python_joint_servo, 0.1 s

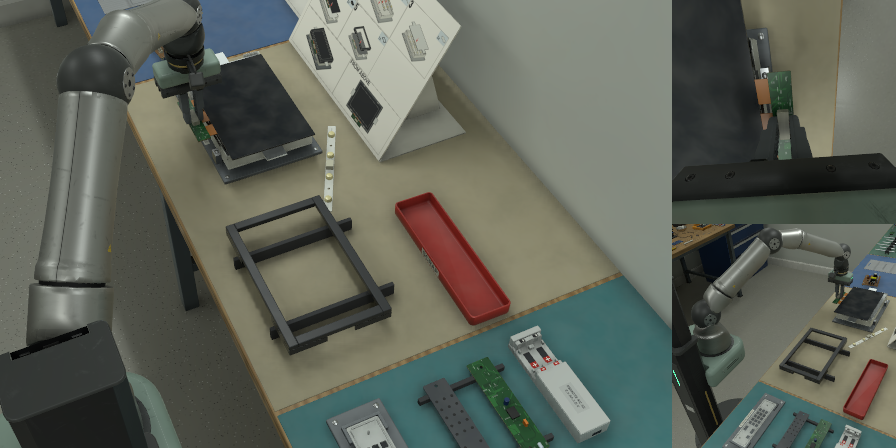R joints 29 49 -6 67 6 64 -35, 590 -347 90, 0 1 -100, 0 100 1, 12. Torso joints 426. Base. Camera -701 -29 1220, 61 -29 -74, -43 -90 0
arm.servo_j([0.508, 0.856, -0.106, 1.171, 0.097, 1.122, -0.618])
arm.gripper.move(0.012)
torso.move(0.426)
base.move(0.000, 0.000, 0.000)

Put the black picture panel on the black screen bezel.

arm.servo_j([0.527, 0.728, -0.112, 1.411, 0.087, 1.009, -0.656])
arm.gripper.move(0.000)
